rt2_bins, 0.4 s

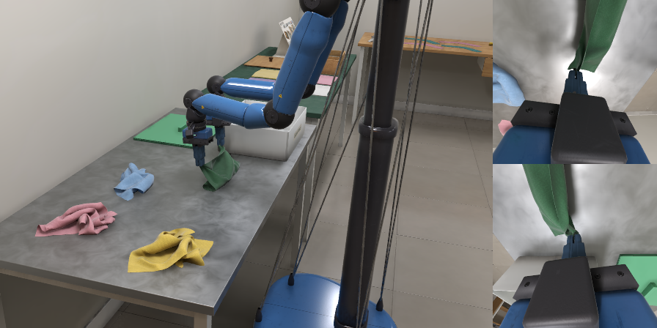R 464 -113 894, -9 0 -100, 99 8 -9, 2. L 466 111 895, -10 0 -100, -99 10 10, 2. Base. Camera -140 1739 1612, 24 -89 -38, -96 -27 4

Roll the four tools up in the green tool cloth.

0 130 128 126 129 128 143 255 130 128 126 125 127 113 254 128 128 128
